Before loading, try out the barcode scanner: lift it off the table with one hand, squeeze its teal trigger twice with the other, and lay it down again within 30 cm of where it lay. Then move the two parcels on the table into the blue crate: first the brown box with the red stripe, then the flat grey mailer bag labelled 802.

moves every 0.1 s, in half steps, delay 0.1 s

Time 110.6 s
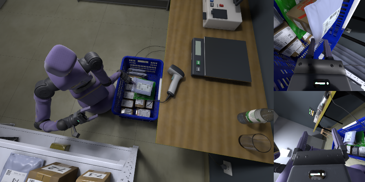C570 R436677283592489537527587459068e343707270 L485793374570560462553420471023e430731352

L493448513506500513521
L512434511506500513500
L521424508509502514519e517492474
L527418506509504514500e527492479
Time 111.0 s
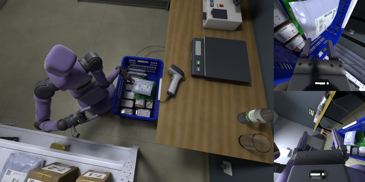C570 R436677283592489537527587459068e343707270 L484783376565568465560426468044e429730348

L530418507507502515512e530494490
L530420507507502515500e535494497
L525432505506502511500
L518452505504502507500
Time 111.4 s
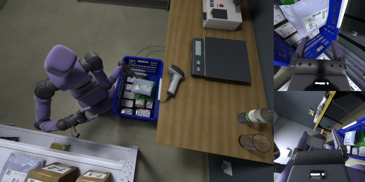C570 R436677283592489537527587458068e343707270 L491763378555578469568437461068e437729345

L511472503
hold
L501496502500500500500
hold
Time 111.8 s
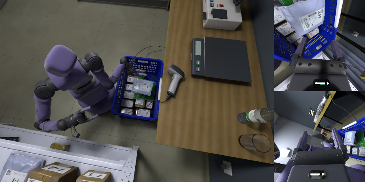C570 R436677283592489537527587459068e343707270 L493758378552580470569440460068e439729346

hold
hold
hold
L498500501
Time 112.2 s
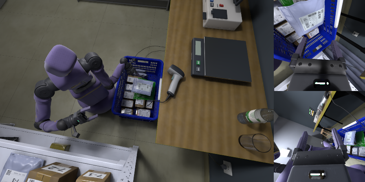C570 R436677283592489537527587458068e343707270 L493758378552580470569440460068e439729346

hold
hold
L501500502
hold
